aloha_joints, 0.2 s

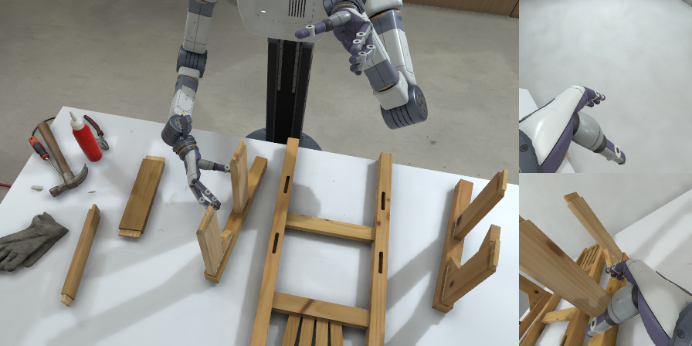R joints 5 14 -10 95 -107 39 -160, 564 -71 909, 13 95 -28, 99 -13 0, 96, tips 15 -12 123, 21 106 124, 4 106 125, -13 107 122, -28 104 102. L joints 55 24 -31 139 -13 -89 123, 526 140 1404, 84 -53 15, -50 -84 -21, 96, tips 15 12 123, 21 -106 124, 4 -106 125, -13 -107 122, -28 -104 102. Torso joints 754. Base. Camera 1133 150 1887, -54 -12 -83, -22 98 0
[0.967, 0.426, -0.539, 2.427, -0.220, -1.562, 2.140, 1.00, 0.015, 0.012, 0.123, 0.021, -0.106, 0.124, 0.004, -0.106, 0.125, -0.013, -0.107, 0.122, -0.028, -0.104, 0.102, 0.093, 0.240, -0.175, 1.656, -1.863, 0.680, -2.796, 1.00, 0.015, -0.012, 0.123, 0.021, 0.106, 0.124, 0.004, 0.106, 0.125, -0.013, 0.107, 0.122, -0.028, 0.104, 0.102, 0.754, 0.000, 0.000, 0.000]

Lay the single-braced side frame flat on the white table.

[0.966, 0.427, -0.539, 2.427, -0.219, -1.561, 2.140, 1.00, 0.015, 0.012, 0.123, 0.021, -0.106, 0.124, 0.004, -0.106, 0.125, -0.013, -0.107, 0.122, -0.028, -0.104, 0.102, 0.106, 0.223, -0.195, 1.640, -1.876, 0.672, -2.796, 0.97, 0.015, -0.007, 0.124, 0.021, 0.101, 0.125, 0.004, 0.101, 0.125, -0.013, 0.102, 0.122, -0.028, 0.101, 0.104, 0.754, 0.000, 0.000, 0.000]
